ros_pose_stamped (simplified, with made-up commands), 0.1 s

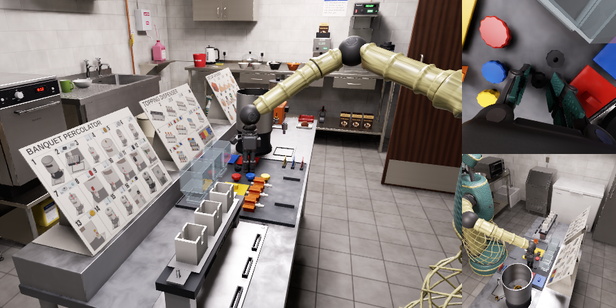R 828 -423 41, 0 0 -100, 23 -97 0, 42. Base. Camera 642 829 614, 19 -91 -38, -98 -21 0
pose: {position: {x: 0.8275, y: -0.4229, z: 0.0409}, orientation: {x: -0.993, y: -0.115, z: 0.000, w: 0.001}}
gripper: {position: 0.0415}
base: {forward: 0.0000, left: 0.0000, turn_left: 0.000}

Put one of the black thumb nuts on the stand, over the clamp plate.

pose: {position: {x: 0.8273, y: -0.4226, z: 0.0373}, orientation: {x: -0.993, y: -0.115, z: -0.001, w: 0.001}}
base: {forward: 0.0001, left: 0.0000, turn_left: 0.000}
